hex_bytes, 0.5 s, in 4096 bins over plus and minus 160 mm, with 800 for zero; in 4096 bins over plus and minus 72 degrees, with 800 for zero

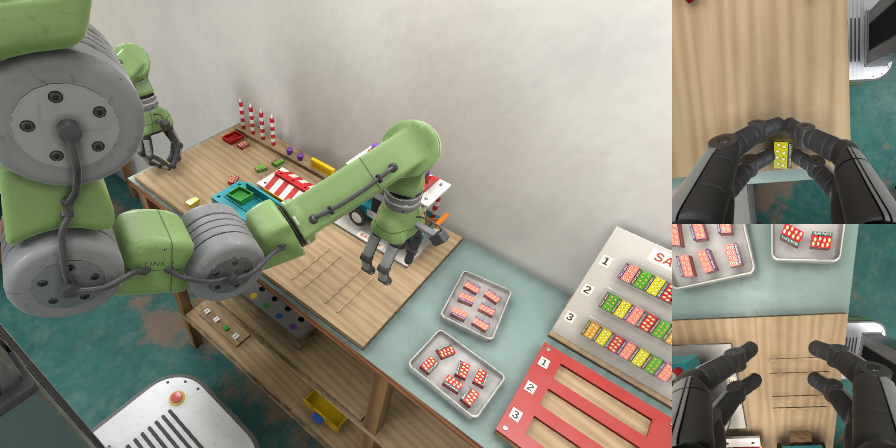R 123 608 539, 0 100 0, -66 0 -75, 50, tips 19 -33 147, 18 33 147, -18 33 147, -18 -33 147. L -416 696 947, 15 98 -15, -72 0 -70, 0, tips 18 6 146, 18 -7 146, -18 -17 146, -18 16 146. Base. Camera 732, 3 69 72, 100 -4 0

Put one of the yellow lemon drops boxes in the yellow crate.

7FB7FD8008008008009A480080080080080080080080080080080080097D7E16C87D18028D2FFF80080F800800800800800800800800800800800800800
